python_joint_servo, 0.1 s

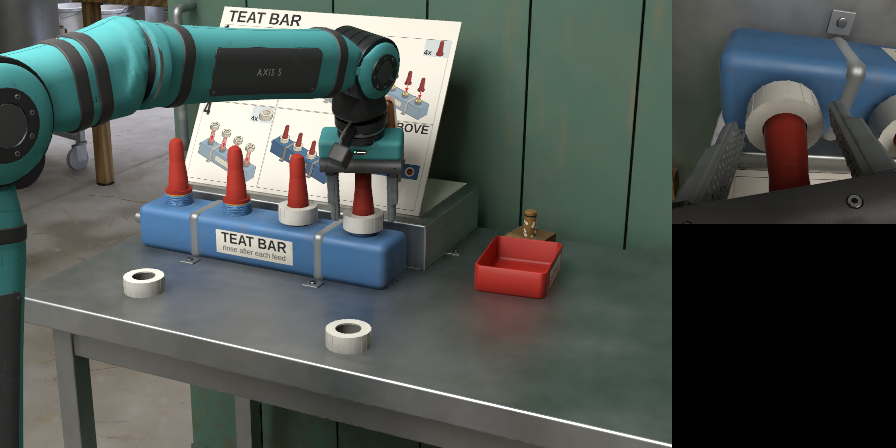R joints 9 2 96 8 71 -37, 716 -71 103, 21 11 -97, -45 90 0, 67. Camera -518 -839 583, 79 52 -32, 55 -84 -1
arm.servo_j([0.155, 0.030, 1.678, 0.145, 1.237, -0.650])
arm.gripper.move(0.067)

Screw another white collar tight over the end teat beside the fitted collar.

arm.servo_j([0.186, 0.067, 1.635, 0.231, 1.346, -1.212])
